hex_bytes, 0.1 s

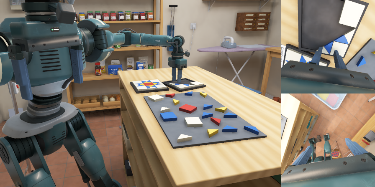R -174 123 416, 0 100 0, -54 0 -84, 110. L 197 328 1168, 0 100 0, 46 0 -89, 38. Base. Camera 376, -1 33 94, 100 2 0

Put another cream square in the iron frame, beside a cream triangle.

80080080080080080000072587E7A18047F47E372E800800800
